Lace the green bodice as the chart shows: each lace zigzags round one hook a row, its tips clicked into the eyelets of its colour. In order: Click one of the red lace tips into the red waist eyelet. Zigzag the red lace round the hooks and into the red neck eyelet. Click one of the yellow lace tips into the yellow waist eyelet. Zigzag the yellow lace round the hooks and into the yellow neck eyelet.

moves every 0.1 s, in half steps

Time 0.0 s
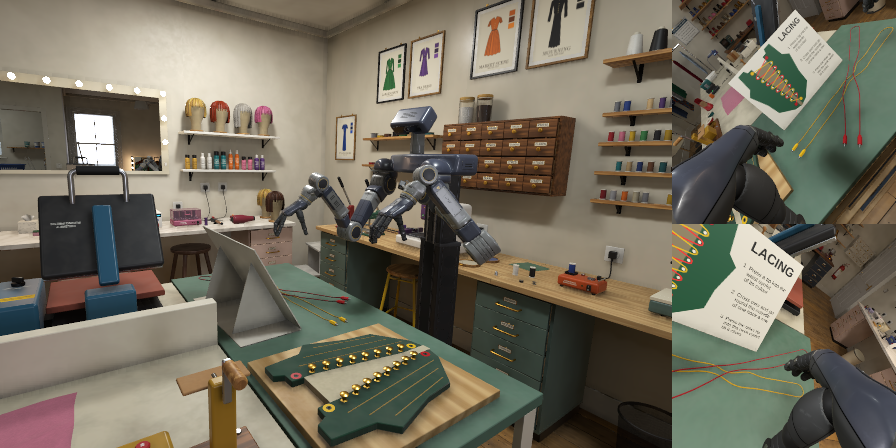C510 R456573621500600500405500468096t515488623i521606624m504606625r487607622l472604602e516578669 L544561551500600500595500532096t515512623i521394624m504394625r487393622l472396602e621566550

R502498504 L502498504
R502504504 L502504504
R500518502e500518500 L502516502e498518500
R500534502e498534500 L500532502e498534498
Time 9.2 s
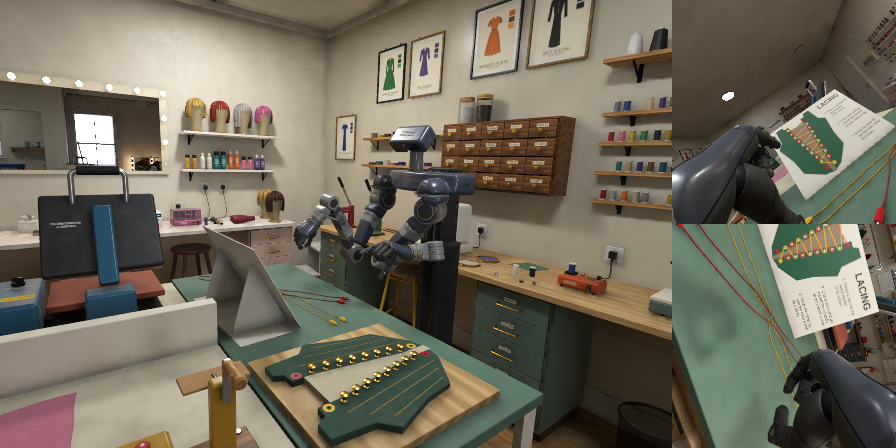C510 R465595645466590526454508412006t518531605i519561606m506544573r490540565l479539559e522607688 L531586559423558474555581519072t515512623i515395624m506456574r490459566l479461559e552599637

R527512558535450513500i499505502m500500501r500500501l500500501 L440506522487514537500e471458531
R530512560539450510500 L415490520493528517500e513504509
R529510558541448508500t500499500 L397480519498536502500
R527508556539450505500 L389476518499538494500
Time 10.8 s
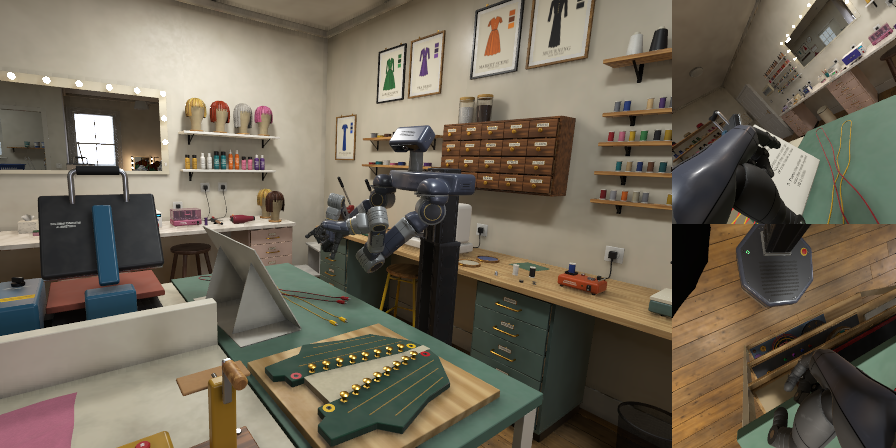C510 R481601686430567524555572458012t517528606i518565608m506544575r490540566l478539560e510586745 L487574574447584513578554470072t515512623i515395624m506456574r490459566l479461559e536594612

R510500523513480487500e496468526 L511486505490506479500e525526417
R510502523513480487500e498468526 L509488507490506477500e541532394
R510502525511482487500e501466528 L509490509492506477500e544520386
R511502527511482485500e501462528 L511492511494508476500e540504386
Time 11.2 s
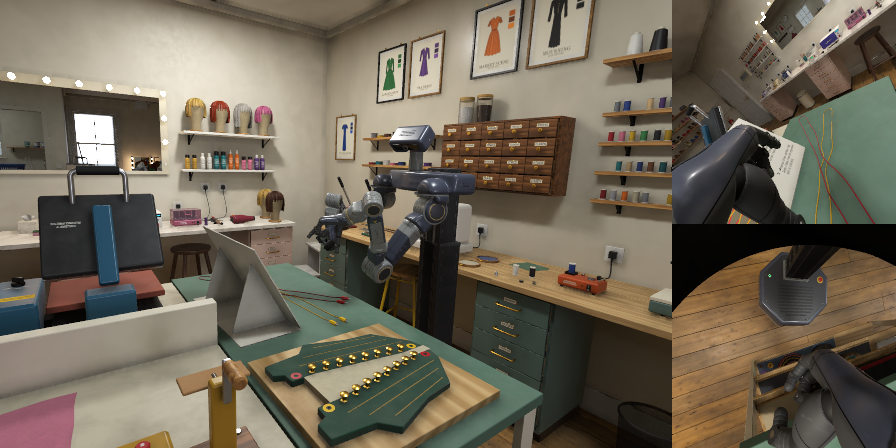C510 R483602692434572520568569476012t517528606i518565608m506544575r490540566l478539560e509579751 L489572576466594508586534462072t515512623i515394624m506456574r490459566l479461559e543599591

R511500529511480485500e499460528 L511492511492508477500e534488392
R511500529511480485500e500458526 L509492511492508477500e527474399
R513502535512478479500e503450530 L509490513489508473500e523454398
R516504545511474469500e509436537 L511486515487510465500e520424388
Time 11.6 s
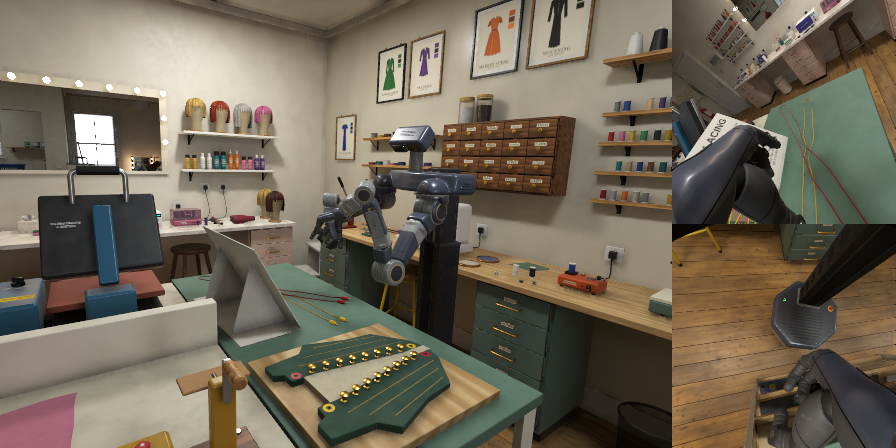C510 R486603699441579517580560493012t517528606i518565608m506544575r490540566l478539560e510569758 L492570578486599502589513456072t515512623i515394624m506456574r490459566l479461559e549593567

R517504555508470459500e516426541 L516486517484512459500e514402392
R520504564504468451500e522420540 L515488515487510463500e505406421
R520506568499468448500e521418532 L511490511489508473500e500428452
R518506563496476452500e516428521 L507494507495504486500e500460478
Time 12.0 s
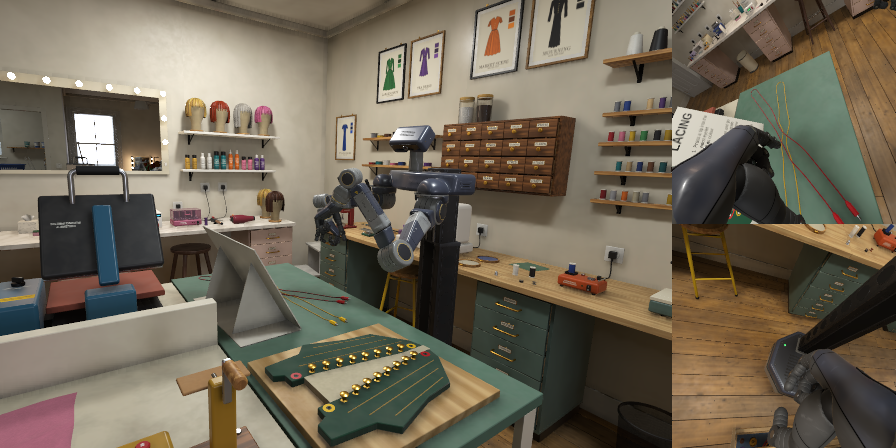C510 R491605712469595509594529516012t517528606i518565608m506544575r490540566l478539560e515552766 L495568580513599491585484449072t515512623i515395624m506456574r490459566l479461559e551574549

R513504551492482459500e509440511 L502498502500502496500
R512504543491486463500e502446502
R511504537491488467500e498456498
R508502521494492480500e496474496
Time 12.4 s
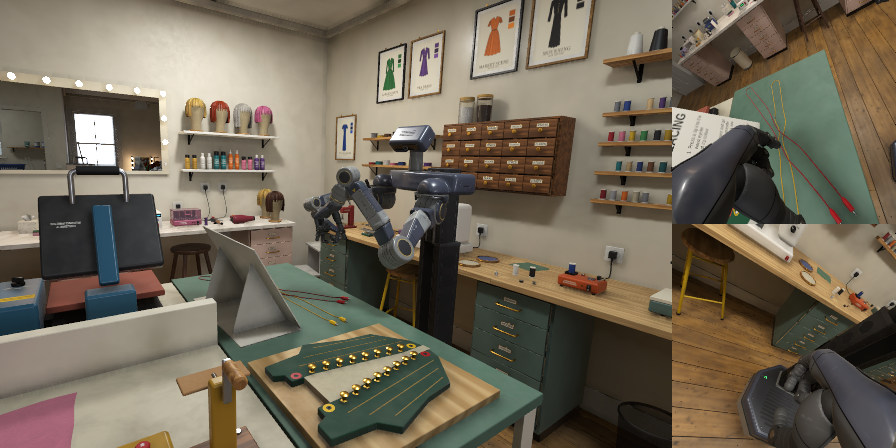C510 R494606722497600500596502526012t517528606i518565608m506544575r490540566l478539560e517540768 L495568581515598491584482449072t515512623i515395624m506456574r490459566l479461559e551572549

hold
hold
R502498500
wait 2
L504498500
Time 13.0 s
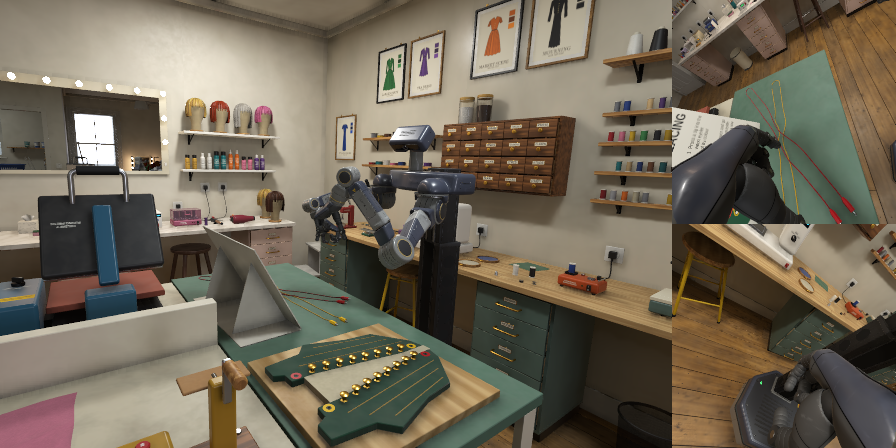C510 R495606723500600499596500528012t517528606i518565608m506544575r490540566l478539560e517539768 L495568581515598491584483449072t515512623i515395624m506456574r490459566l479461559e551572549

R504498500 L506498499
hold
hold
hold
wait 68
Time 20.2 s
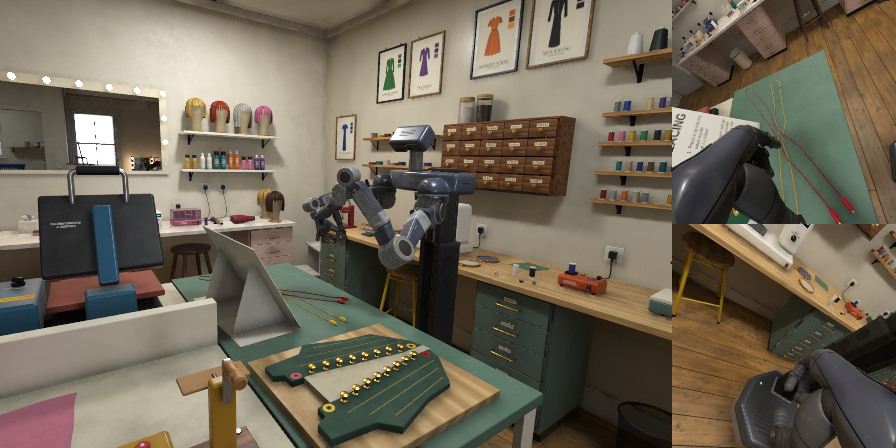C510 R495606723500600499596500528012t517528606i518565608m506544575r490540566l478539560e517539768 L496568581515598491584483449072t515512623i515395624m506456574r490459566l479461559e551573549

B501505503
B504513508
B506522513
B508531517
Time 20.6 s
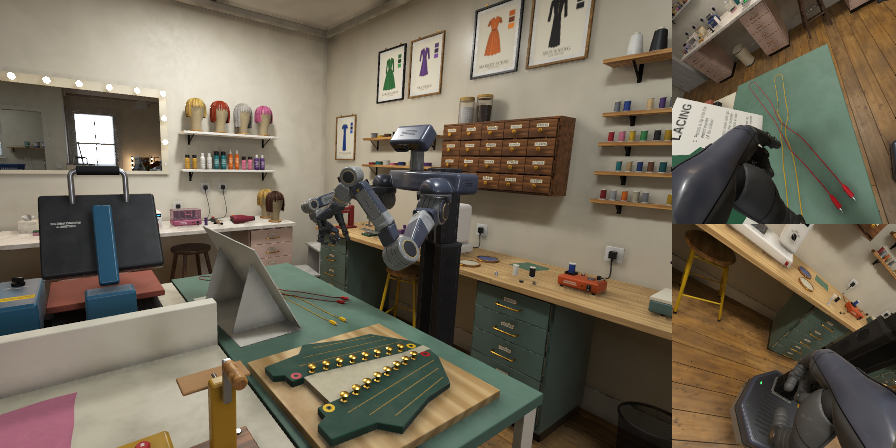C510 R493607713500600499595500530012t517528606i518565608m506544575r490540566l478539560e514539761 L499568572515598491586482451072t515512623i515394624m506456574r490459566l479461559e554573542

B510539522
B512545526
B514551529
L502498502 B515556532
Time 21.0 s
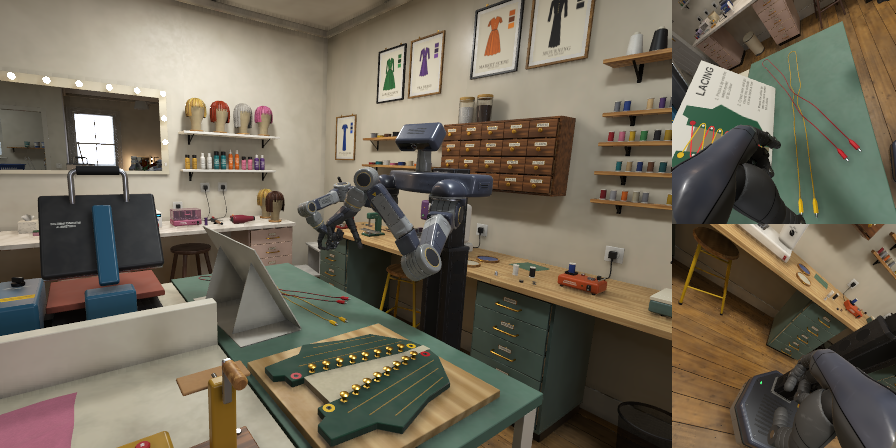C510 R491606683500600499592500538012t517528606i518565608m506544575r490540566l478539560e509539734 L508568542516598493589483459072t515512623i515394624m506456574r490459566l479461559e565573519

B515560535
B515563537
B516566538
B517567538
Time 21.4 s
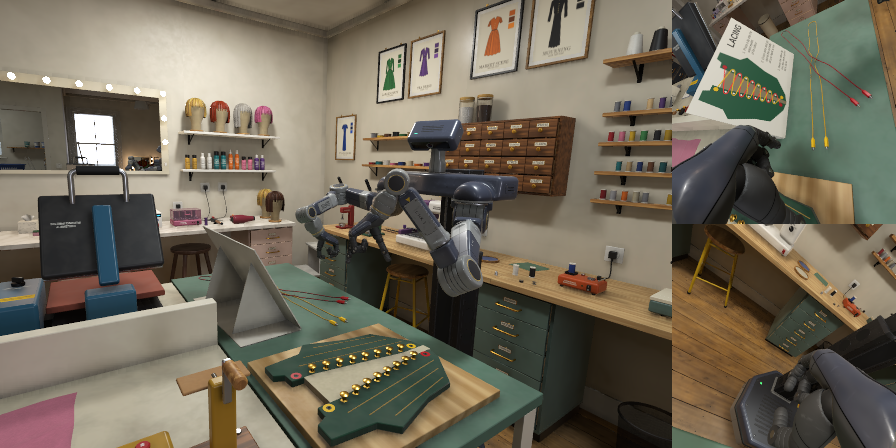C510 R493606642500600499587500549012t517528606i518565608m506544575r490540566l478539560e504539696 L526568504517598495593483469072t515512623i515395624m506456574r490459566l479461559e584572489

B517566538
B516564537
B515561536
B515557533
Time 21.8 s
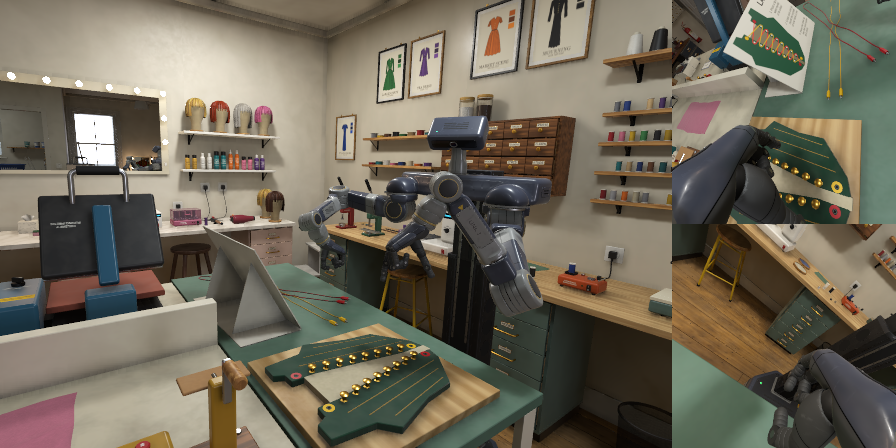C510 R499606602500600500581500558012t517528606i518565608m506544575r490540566l478539560e504539656 L547568468517598497596483480072t515512623i515395624m506456574r490459566l479461559e607572460

B514552530
B512546527
B510540524
R499500506500500500500 B509532519
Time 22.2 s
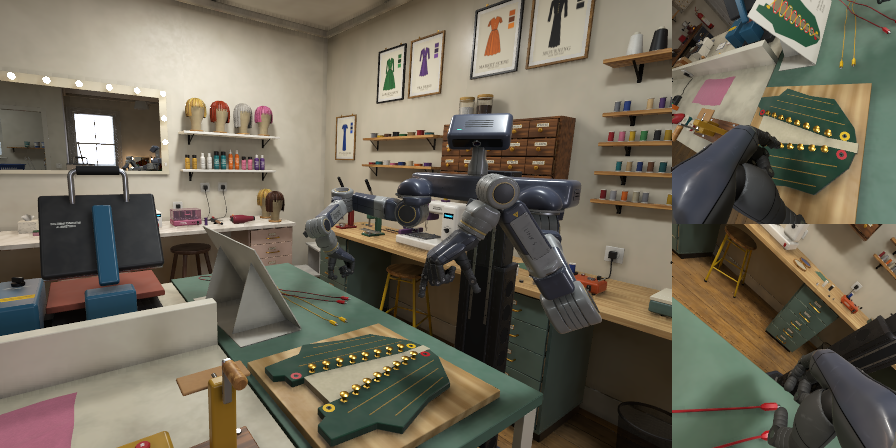C510 R506606574500600500576500564012t517528606i518565608m506544575r490540566l478539560e507538627 L565568445517599498598483487072t515512623i515395624m506456574r490459566l479461559e626572440

B507524514
B504515509
R498502504 B502507504
hold
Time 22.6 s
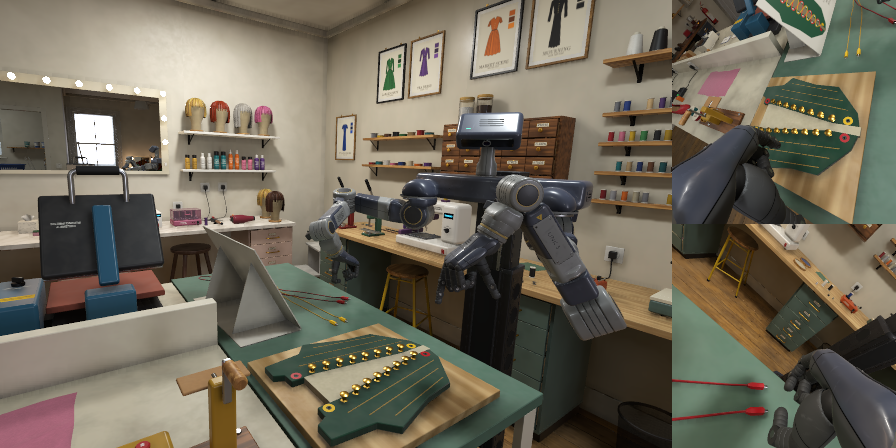C510 R508606566500600500575500566012t517528606i518565608m506544575r490540566l478539560e508538617 L570568438517599499598483490072t515512623i515395624m506456574r490459566l479461559e633572433

hold
hold
hold
hold
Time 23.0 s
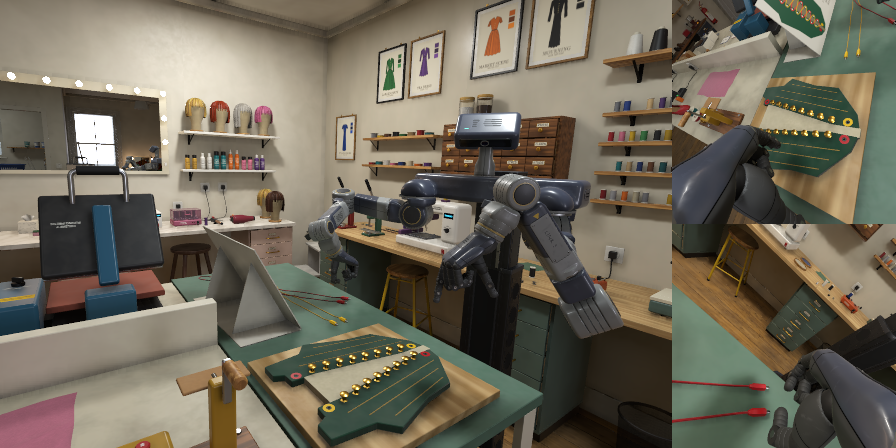C510 R508606567500600500575500566012t517528606i518565608m506544575r490540566l478539560e508539617 L569568439517598498598483490072t515512623i515395624m506456574r490459566l479461559e633572433

hold
hold
hold
hold
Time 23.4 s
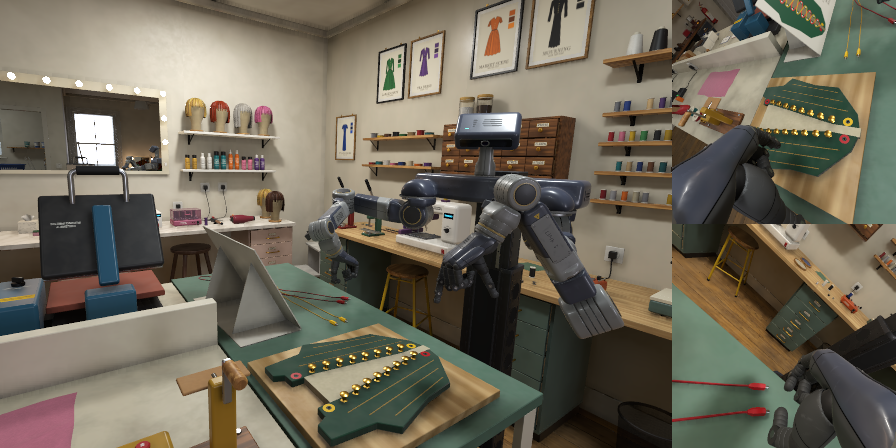C510 R508606567500600500575500566012t517528606i518565608m506544575r490540566l478539560e508539617 L569568439517598498598483490072t515512623i515395624m506456574r490459566l479461559e633572433

hold
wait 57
R502502500
R504520500500502500500e495498492
R504542498500504500500e493496489
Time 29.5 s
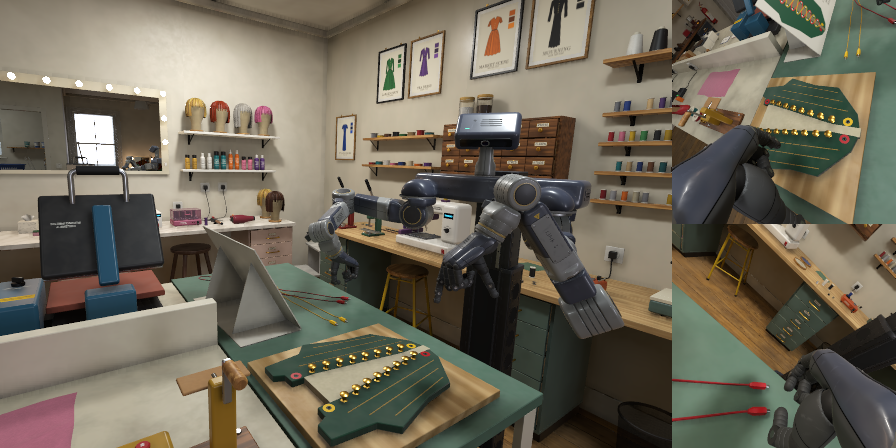C510 R508608566500600500575500566012t517528606i518565608m506544575r490540566l478539560e508538616 L569568439517598498598483490072t515512623i515395624m506456574r490459566l479461559e633572433

R502558498500506500500e491510487
R502562496500508500500
R504552498
R504540500
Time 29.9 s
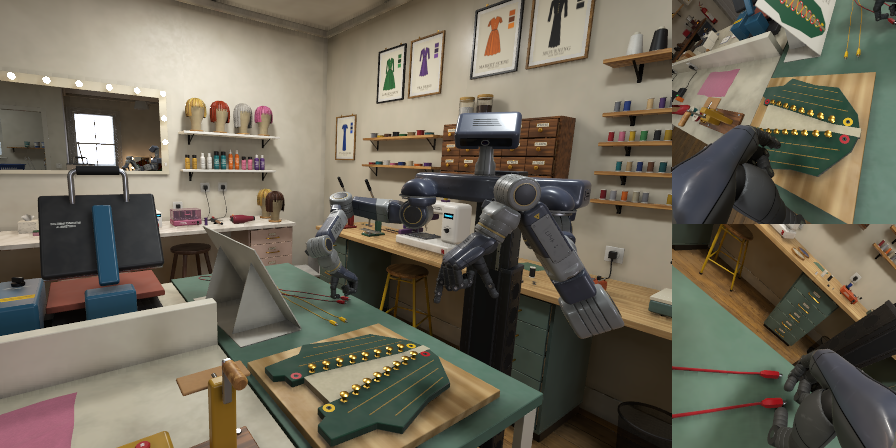C510 R508621566501600500578499562012t517528606i518565608m506544575r490540566l478539560e506543614 L569568439517598498598483490072t515512623i515395624m506456574r490459566l479461559e633572433

R502530500500500502500
R502524502
R502512502
hold
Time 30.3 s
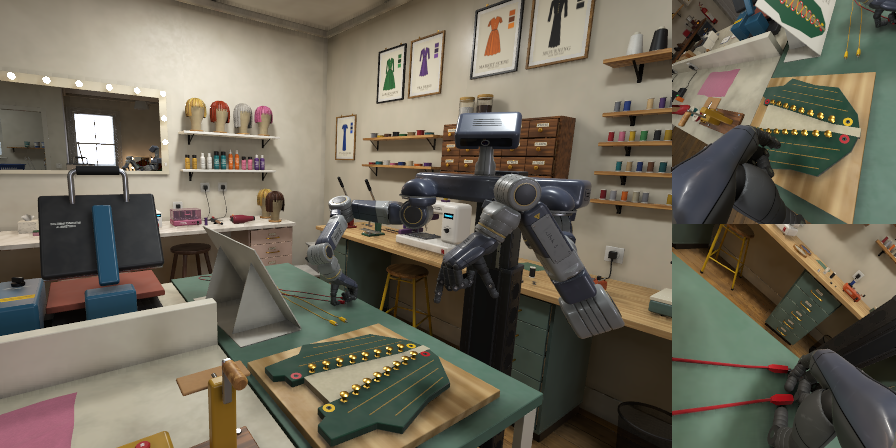C510 R508626566500600500578500562011t517528606i518565607m506544575r490540566l478539560e506547613 L569568439517598498598483490072t515512623i515395624m506456574r490459566l479461559e633572433

hold
R502502500
hold
Rt500505500i500496501
hold
Ri500496501
Ri500496500
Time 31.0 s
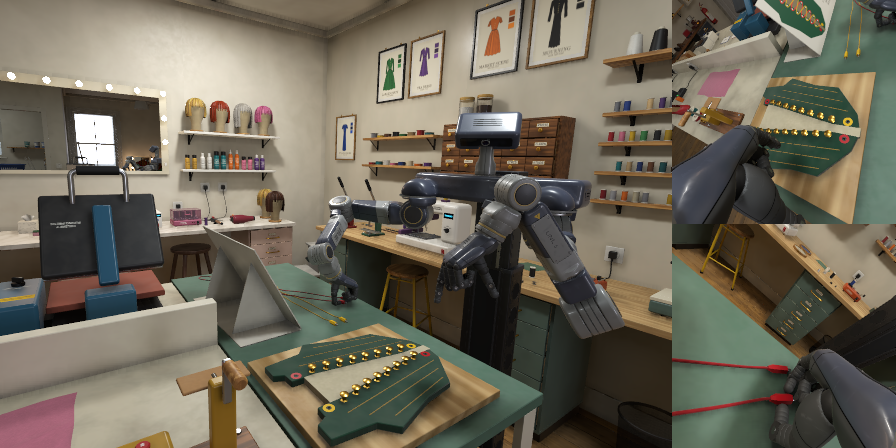C510 R508626566500600501578500562006t517533606i518562607m506544574r490540566l478539560e506547613 L569568439517598498598483490072t515512623i515395624m506456574r490459566l479461559e633572433

Rt500501500i500496500
Rt500502500i500496500
Rt500499500i500500501
Rt501505497i501494497m500500498r500500499l501500499
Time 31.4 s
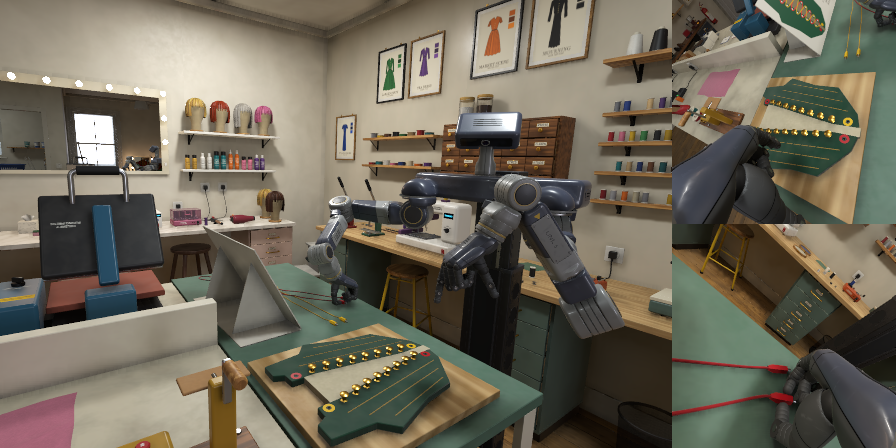C510 R508626566500600501578500562003t517534606i518560607m506544574r490540566l478539560e506547613 L569568439517598498598483490072t515512623i515394624m506456574r490459566l479461559e633572433

Rt502514492i503487492m500500497r500500497l501500497
Rt503520488i504481488m500500497
Rt503518490i503484490m500500497r500500497l501500497
Rt503519490i502482490m500500497r500500497l501500498
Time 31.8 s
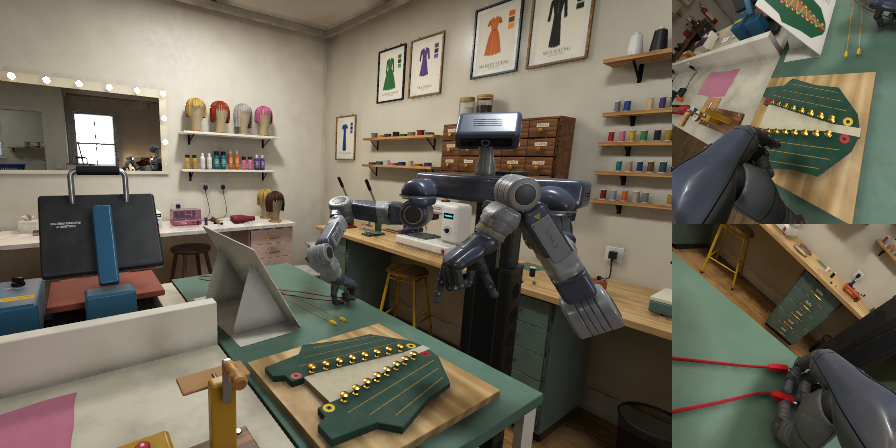C510 R508626566500600500578500562000t518536604i519558606m506544571r490540563l479539557e506547613 L569568439517598498598483490072t515512623i515395624m506456574r490459566l479461559e633572433

Ri503482489m500500497l501500498
Rm500500497r500500497l500500498
Ri504481488m500500497l500500498
hold
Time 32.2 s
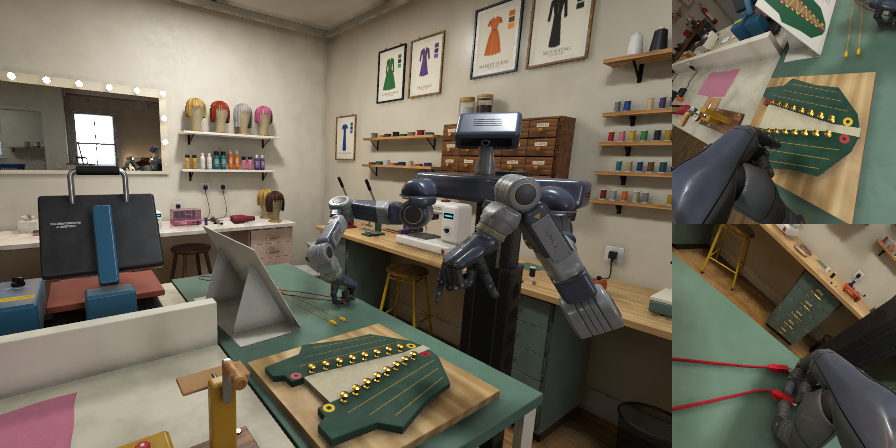C510 R508626566500600500578500562000t518537604i519558607m506544567r490540560l479539554e506547613 L569568439517598498598483490072t515512623i515395624m506456574r490459566l479461559e633572433

Rm500500497r500501497l500501498
hold
hold
Ri504481487m500501498r500501499l500501499
hold
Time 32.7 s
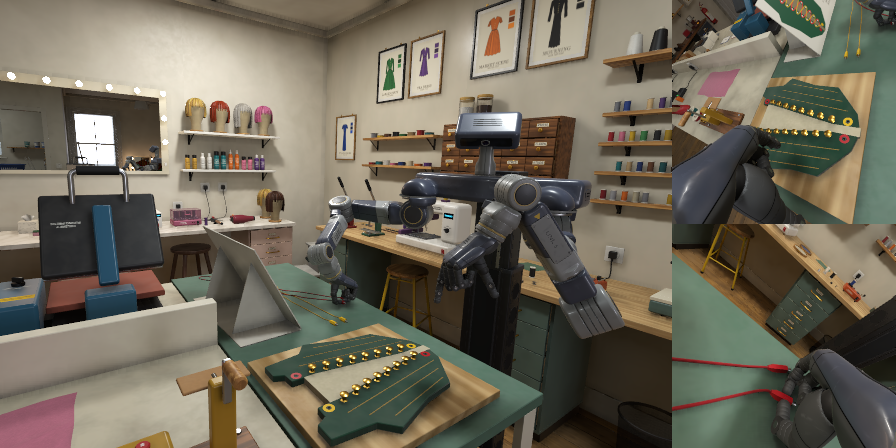C510 R508626566500600500578500562000t518537604i519558607m506544564r490541557l479541552e506547613 L569568439517598498598483490072t515512623i515395624m506456574r490459566l479461559e633572433

R502496500 Lt500495502i500511502
R502474498r499501499l500501499e498480498 Lt500488501i500518498
R503450492498506500500 Li500516497
R512438475492522499500 Lt500489499i500512488
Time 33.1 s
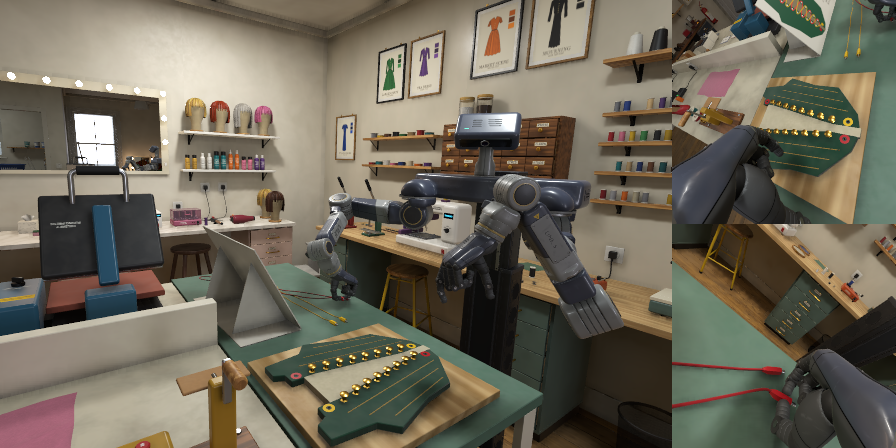C510 R508622565500600500579500562000t518537605i519557607m506545563r490542556l478542551e506543613 L569568439517598498598483490056t515504625i515410624m506456574r490459566l479461559e633572433

R518436456486540495500 Lt500491494i501512484
R519436440483554491500e509494513 Lt500488487i501511487e502500500
R520434430485562485500e507496509 Lt500488484i501510494e502500500
R520432428490562477500e502504504 Lt501488487i501510499e500500500
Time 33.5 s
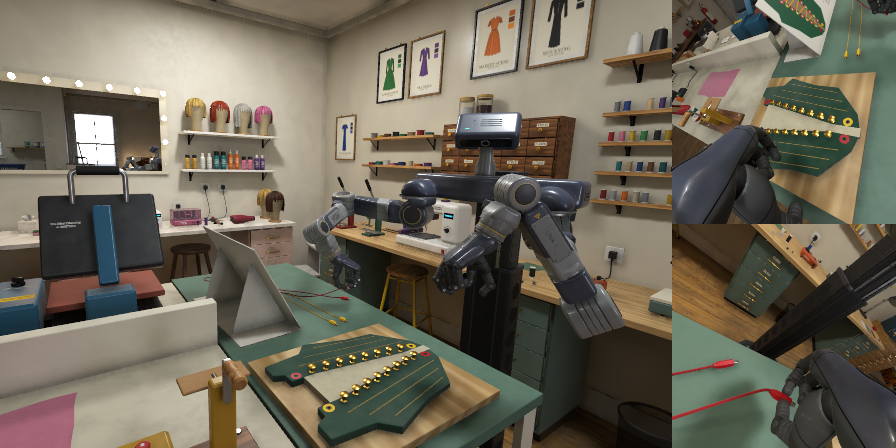C510 R512606552504599488596499527000t519537605i519557607m506545563r490542556l478542551e508541617 L569568439517598498598483490032t516488613i516426608m506456574r490459566l479461559e633572433

R518434430493560470500e500508500 Lt501488493i500505500e498500500
R518436434495558466500e498510500 Lt501490498i500505500
R516436436499556462500e498512498 Li500501500
R515440440502552456500e495522492 Lt500498499i501507498m500500498r500500498l500499499
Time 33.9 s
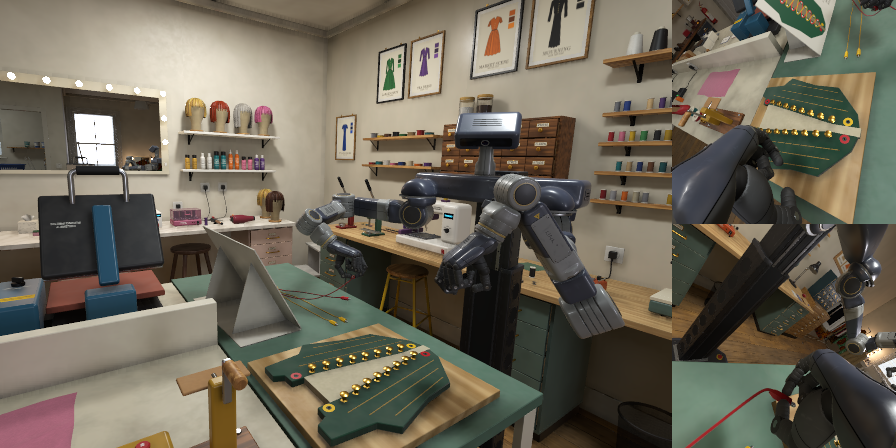C510 R516592536521596480595475483000t519537605i519557607m506545563r490542556l478542551e508543617 L569568439517598498598483490016t517475607i517433608m506456574r490459566l479461559e633572433

R513444445504548451500e500552496 L499498506t500502500i500503500m500501500r500501500l500499500
R513444447507544449500e501580490 L486494523496504504500t500498500m500500501e501484494
R511446449509540445500e505590484 L470492545491510507500i500499501m500500501r500500501l500500501e507470487
R512448451511536443500e508590477 L458490564489512509500t501496500e503454484
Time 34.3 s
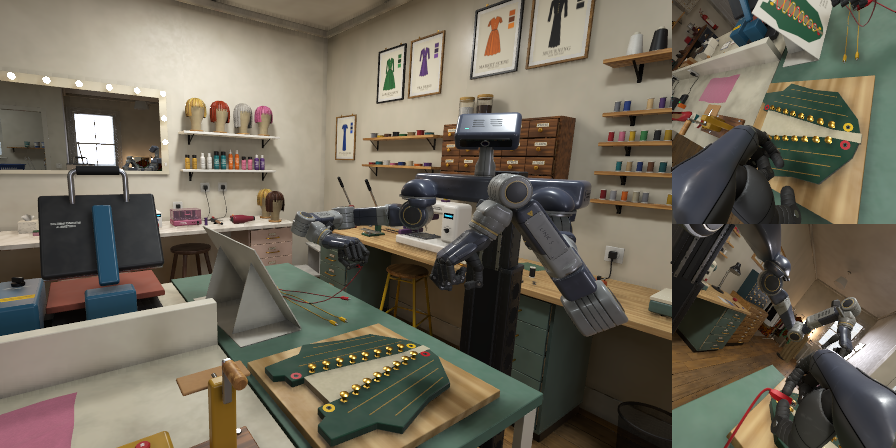C510 R520579524549583474568445452000t519537605i519557607m506545563r490542556l478542551e508557615 L565567443515599494598485487013t517474606i517435608m506457574r490460566l478460559e633569432

R512452455513532441500e514590475 L447488577487514511500t501495498i501506497m500500499r500499499l501500499e494442482
R510464461513528441500e524596476 L445488583487516513500t501488495i502513494m500500497r500500497l501500497e475448490
R509474465512526439500t501518489i504481485r500501500e536598475 L443488583487516513500t500499500i500499500m500500501r499500500l500501500e450466501
R511484465514522436500e545600470 L443488583487516513500t500503502m500500501r500500501e437476512
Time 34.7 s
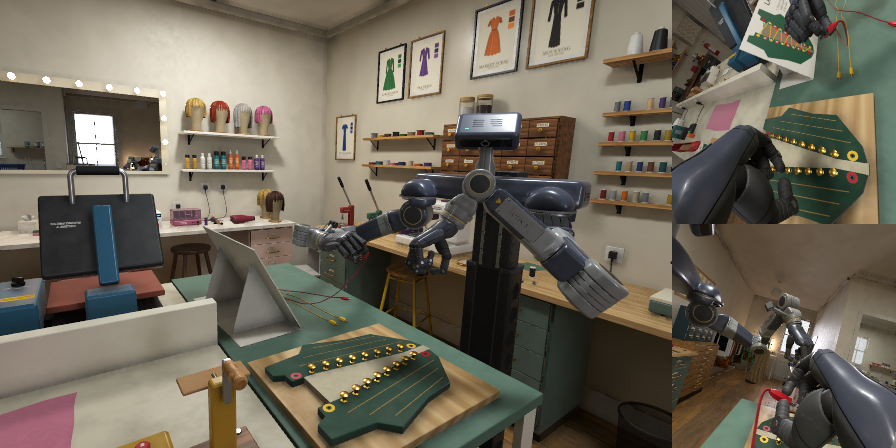C510 R522569514575557467526429435000t519537605i519557607m506545563r490542556l478542551e514578610 L553565460505598483597491477000t518465603i519443604m506457572r490460564l479461558e627558430

R515496463514518436500e557602463 L443488583487516513500l500500502e433478516
R519514464512514437500e571600463 L443488581485516513500e432476520
R521530468512512437500 L445488579485516515500e432478526
R522538474512510437500e584574478 L453492575485518515500e442482525
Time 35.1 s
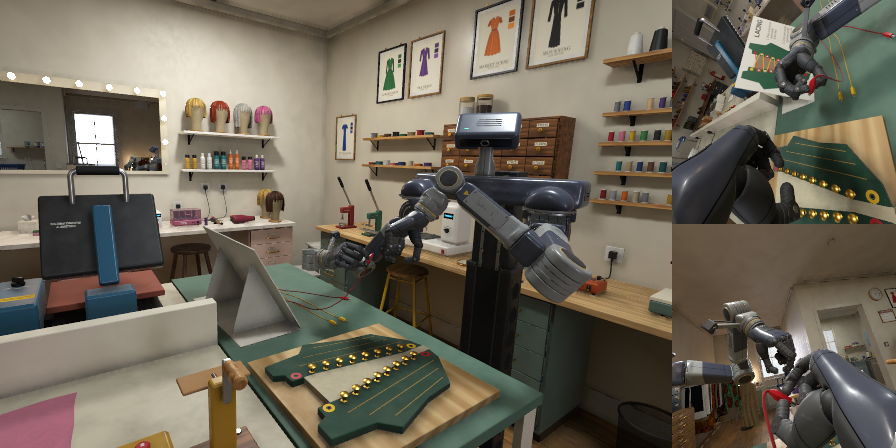C510 R526571506590519462483434427000t519537605i519557607m506545563r490543556l478542551e528598603 L539562478493596472594497466010t518471606i518435607m506457574r490460566l479461560e612552434

R520538478511508441500t502521487i504480486e590568476 L456498570485520515500
R516532482508506455500 L456506568485518513500e447504533
R511520489505504469500 L458516566487514511500
R506510495503502486500 L467520555489512511500
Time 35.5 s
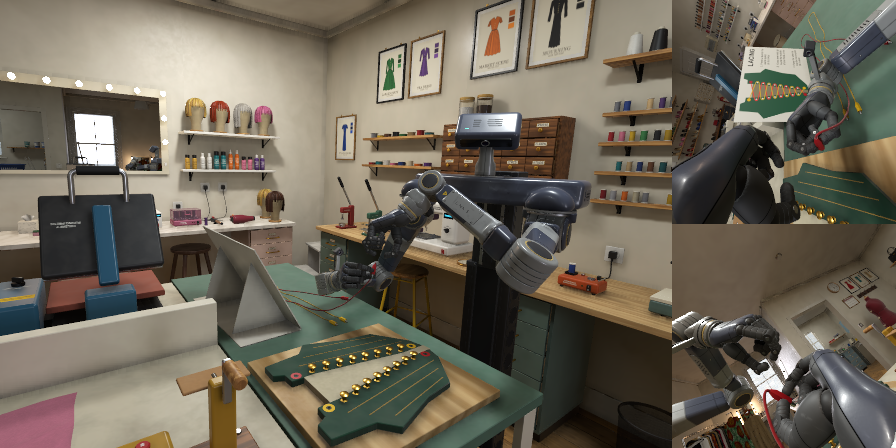C510 R529576502590488458458450425000t518537605i518558608m506545563r490543556l478542551e544609600 L528564493480591463589501454010t518471607i518435607m506457574r490460566l479461560e600551442

L478516540491510511500
L492508521495506507500
hold
hold
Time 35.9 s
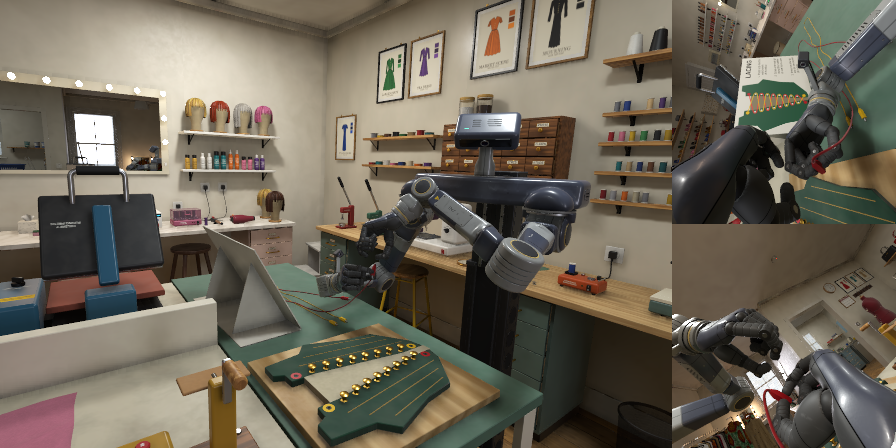C510 R529577502590487457457451425000t518537605i518558608m506545563r490543556l478542551e545610599 L524566498474588460586502449010t518471607i518435607m506457574r490460566l479461560e597552444

hold
L502500500
hold
hold
L507506507498500500500
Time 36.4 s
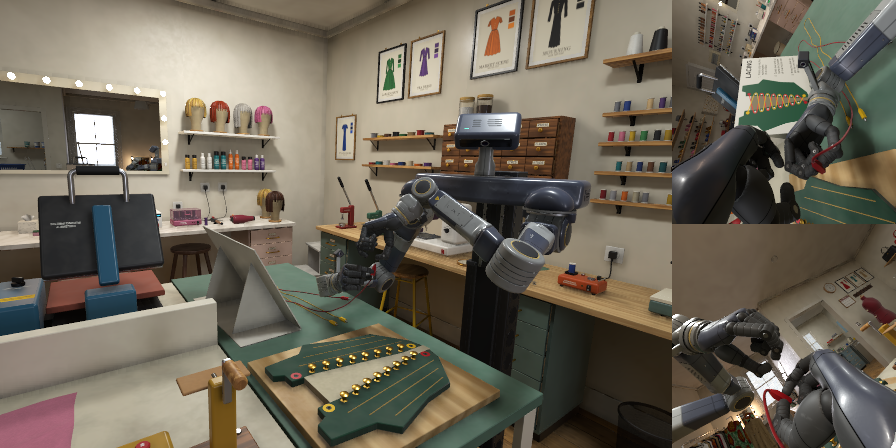C510 R529577502590487457457450425000t518537605i518558608m506545563r490543556l478542551e545610599 L524566498474588460586503449010t518471607i518435607m506457574r490460566l479461560e597552444

L512518519494500501500
L514526525490498503500
L514528525492498503500
L512526517
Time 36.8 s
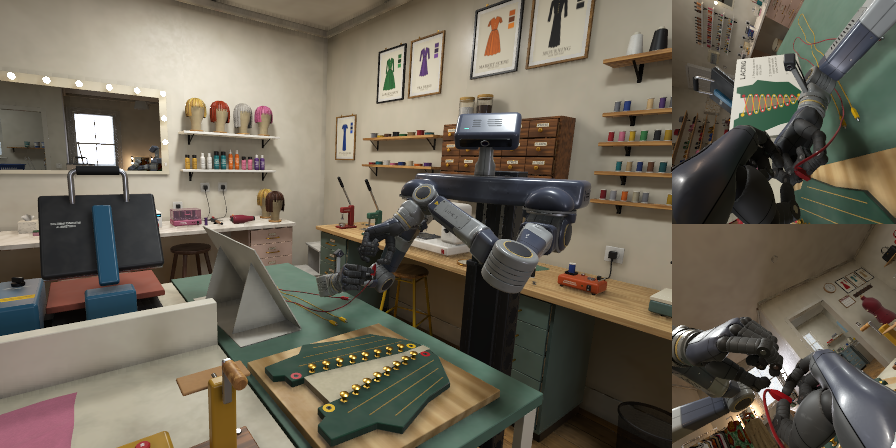C510 R529577502590487457457450425000t518537605i518558608m506545563r490543556l478542551e545610599 L526570502473586456587501450010t518471607i518435607m506457574r490460566l479461560e595553446

L509524509498500500500
L504520500
L499518494
L499512494
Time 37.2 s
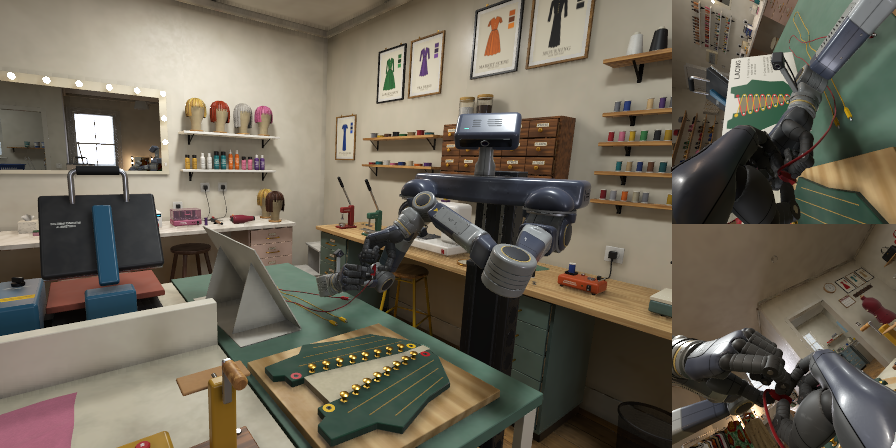C510 R529577502590487457457450425000t518537605i518558608m506545563r490543556l478542551e545610599 L527576503474585455587501450010t518471607i518435607m506457574r490460566l479461560e595556446

hold
hold
L502498500t500499500
Lt500495500i500504501
hold
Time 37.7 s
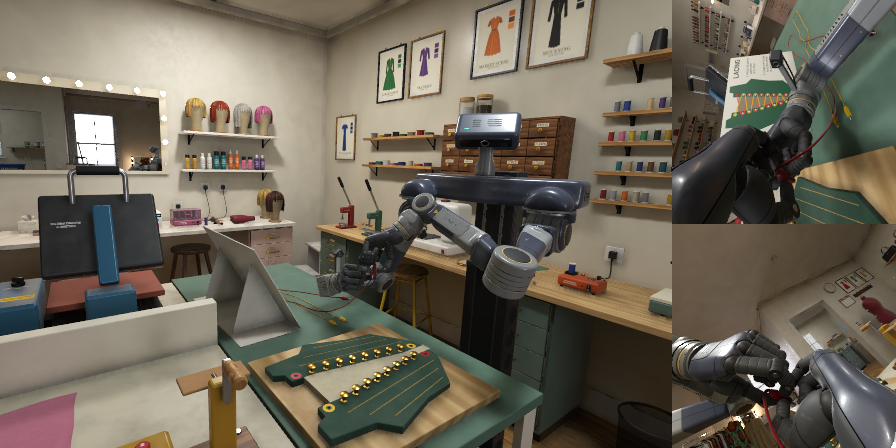C510 R529577502590487457457450425000t518537605i518558608m506545563r490543556l478542551e545610599 L526577503473585455587501450007t518469607i518437608m506457574r490460566l479461560e595556446

Li500505500
Lt500498500i501506500
hold
Lt500504500i501505500
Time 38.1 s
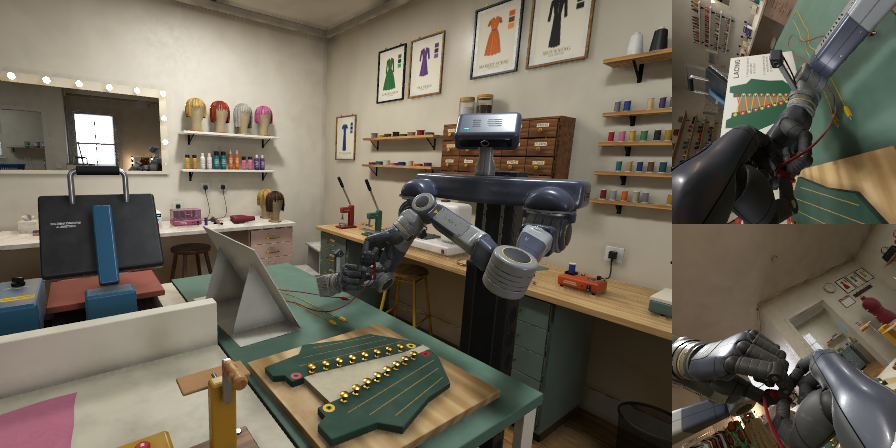C510 R529577502590487457457450425000t518537605i518558608m506545563r490543556l478542551e545610599 L526576503473585455587501450002t518466607i519442609m506457574r490460566l479461560e595556446

Li501506499
Ri505478485 Lt500501499i500501499
Lt501491496i501508495m500500499r500500498l500500499
Lt502482491i503514489m500500497r500500497l500500497
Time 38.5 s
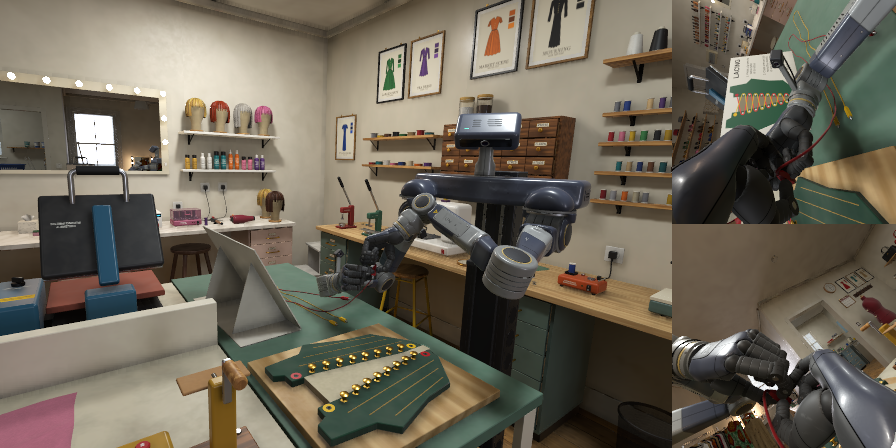C510 R529577502590487457457450425000t518537606i518557609m506545563r490543556l478542551e545610599 L526576502474585455587501450001t518467606i519445608m506457573r490460565l479461559e595556446

Rt502522486i505478484 Lt502483492i503515490l501500497
Lt501489495i502511494m500500497r500500497
Lt501491496i502509495m500500497r500500497l501499498
Li501510494m500500497l501500498
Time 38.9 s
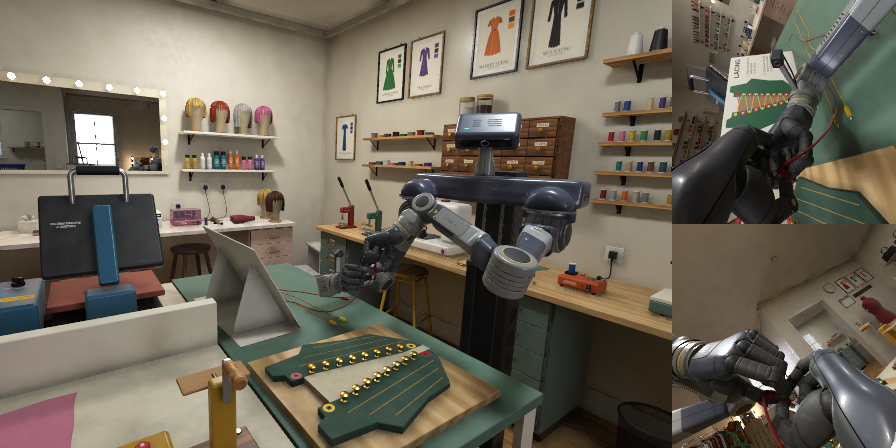C510 R529577502589487457457450425000t518537607i519556609m506545563r490543556l478542551e545610599 L526576502473585455587501450000t518466606i521445608m506457569r490460562l479460556e595556446

Rt503523484 Lt500489494i500512492m500500497r500500497l500500498
L502500500t501487493i501513491m500500497l500500498
Lt502485492i503515491m500500497r500500497l500500498
Lt502484492i503516490m500500497l500499498
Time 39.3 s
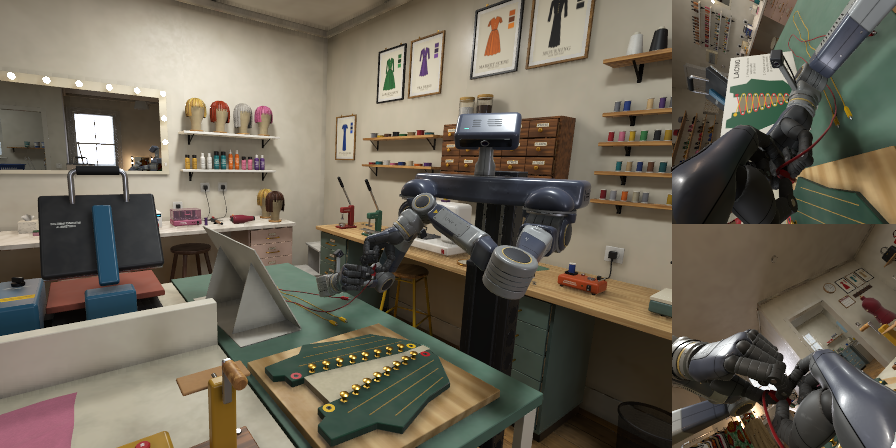C510 R529577502589487457457450425000t518537607i519557609m506545563r490543556l478542551e545610599 L526576503473585455587501450000t518466606i519445608m506457566r491460559l479460553e595556446

Lt502484491r500499498l500499498
Lt502483490i504517488m500499498
Ri505478483 Lt503480488i505519486l500499499
Rt502520487i504481486m500500501l500499501 Lt503477485i505521483m500499499r499499499l500499499
Rt501509494i502492493m500499505r500498503l500500503 Lm500499499
Rt499496500i499505498m500501508r500499505l501498506 Lr499499499
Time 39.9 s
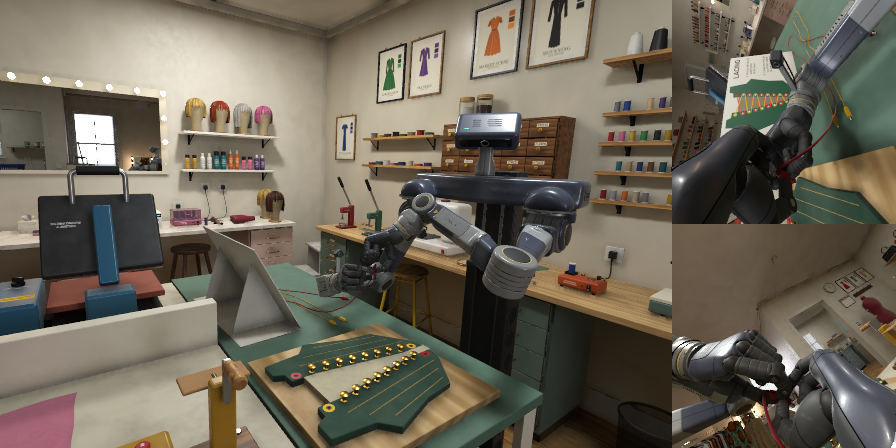C510 R529577502590487457457450425000t518537607i519557609m506544564r490542557l478542552e545610599 L526576503473585455587501450000t517466606i519445608m506455563r490458557l478458551e595556446

Rt499491500i499509499m500499509r500498508l501498507 Lr500498499
Rt499490501i498509500m500498505
Ri499506501m500499504r500499505l501499503 L504500500
Rt500498500i500502500r500500502l500500501
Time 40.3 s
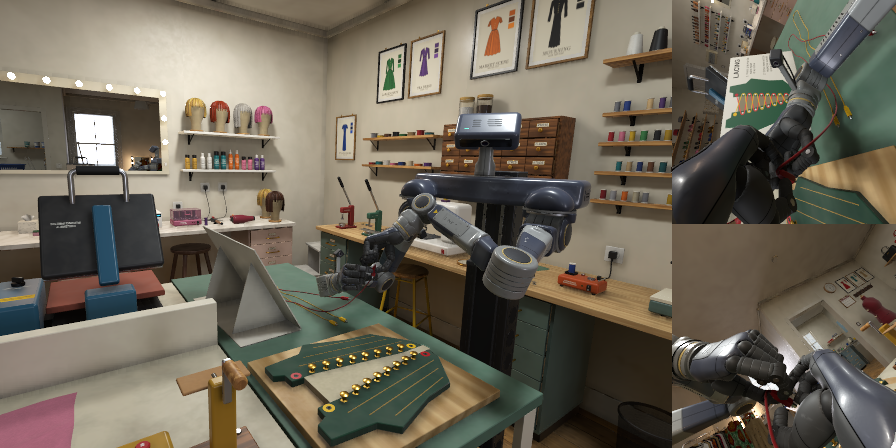C510 R529577502590487457457450425012t517528607i517566608m506543573r490540565l479539559e545610599 L526577502474585455587501450001t517465606i519445608m506455563r490457556l478458551e596556446

Ri500499500
Ri500499500
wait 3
R493498509
R476498524
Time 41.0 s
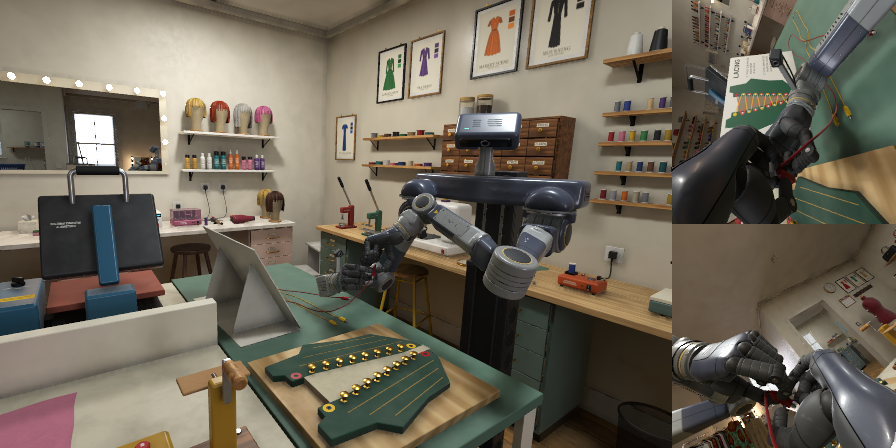C510 R529577502590487457457450424012t517528606i517566608m506543574r490540566l478539559e545610600 L526577502473585455587501450001t517465606i519445608m506455563r490457556l478458551e596556446

R460494546
R450486569e484482526
R455488578498498504500e483478532
R469500575497498514500e484482528
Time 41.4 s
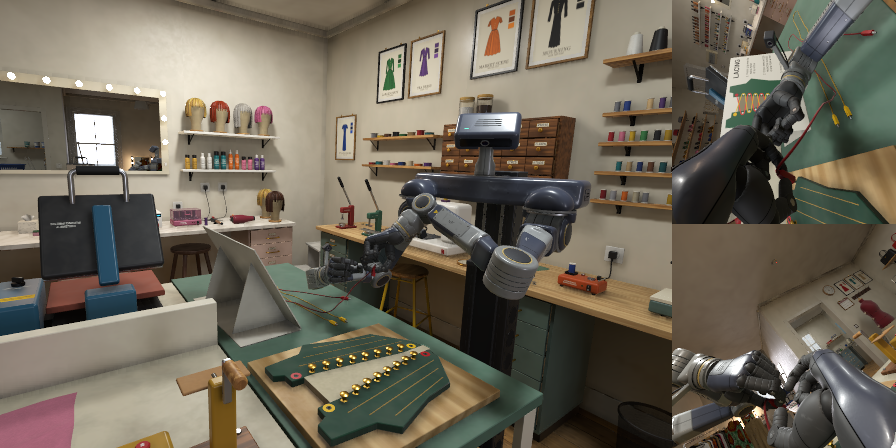C510 R518575516590488458458450425012t517528606i517566608m506543574r490540566l478539559e542606605 L526577502473585455587501450001t517465606i519445608m506455563r490457556l478458551e596556446

R483506556497496530500e472478519 L511506489504502498500
R495502531495492551500e451466511 L524516472510504495500
R501500516492490563500e440460505 L538528452517506490500
R503500512490488565500e444460503 L549538439521508488500e592548455
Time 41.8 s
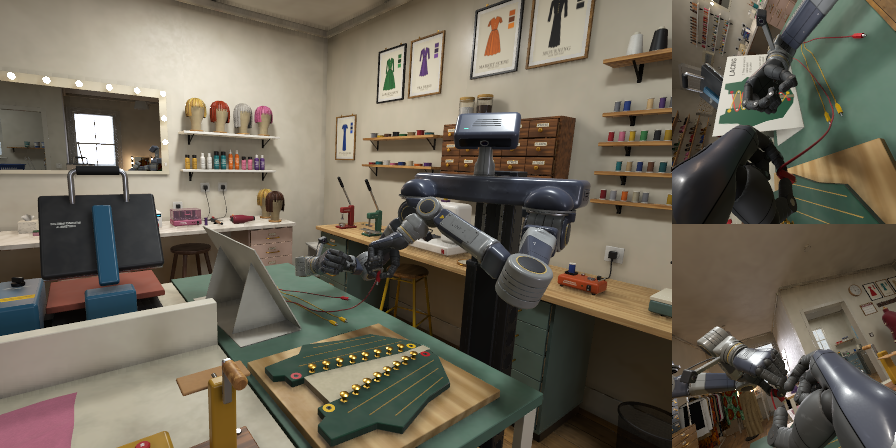C510 R515577525590518461481436426012t517528606i517566608m506543574r490540566l478539559e533600608 L531581497476589462585500448001t517465606i519445608m506455563r490457556l478458551e604561441

R504502518490486563500e452462502 L554542433523508488500e605554460
R505506528488484561500e460464504 L554544431525508488500e608556474
R505512534487480559500e466468505 L554544433525510486500
R503514536487476557500e470468503 L554546433525510486500
